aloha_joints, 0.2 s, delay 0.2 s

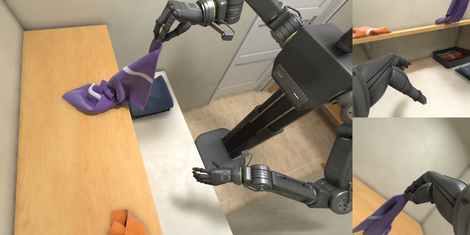R joints 121 37 -104 98 37 -58 82, 657 -120 698, 70 3 -72, 72 2 70, 0, tips 13 33 105, 21 43 106, 6 43 107, -8 36 47, -18 35 43. L joints 18 47 -29 110 43 -39 50, 539 175 316, 21 -57 -79, -97 -6 -22, 81, tips 13 11 103, 18 -89 104, 3 -89 106, -11 -90 102, -23 -88 86. Torso joints 941. Base. Camera 783 239 980, -27 -40 -87, -93 33 14
[0.308, 0.826, -0.506, 1.918, 0.747, -0.683, 0.872, 1.00, 0.013, 0.011, 0.103, 0.018, -0.089, 0.104, 0.003, -0.089, 0.106, -0.011, -0.090, 0.102, -0.023, -0.088, 0.086, 2.115, 0.646, -1.810, 1.714, 0.649, -1.005, 1.423, 0.00, 0.013, 0.033, 0.105, 0.021, 0.043, 0.106, 0.006, 0.043, 0.107, -0.008, 0.036, 0.047, -0.018, 0.035, 0.043, 0.941, 0.000, 0.000, 0.000]

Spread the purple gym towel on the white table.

[0.320, 0.820, -0.513, 1.901, 0.755, -0.682, 0.864, 1.00, 0.013, 0.011, 0.103, 0.018, -0.089, 0.104, 0.004, -0.089, 0.106, -0.011, -0.090, 0.102, -0.023, -0.088, 0.086, 2.107, 0.638, -1.812, 1.694, 0.648, -0.994, 1.420, 0.00, 0.019, 0.075, 0.076, 0.013, 0.019, 0.093, 0.002, 0.019, 0.090, -0.008, 0.035, 0.047, -0.018, 0.035, 0.043, 0.941, -0.027, -0.005, 0.000]
